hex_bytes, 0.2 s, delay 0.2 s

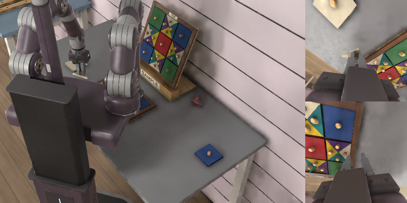R -76 1311 1311, 0 100 1, 85 0 -53, 32. L -345 1313 1584, 0 100 0, 97 0 -24, 13. Base. Camera 1389, 1 69 72, 100 -1 0

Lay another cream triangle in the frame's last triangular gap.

81EA4D7FE8047F885EAA06DF8BC8088068038BCFFF800800800
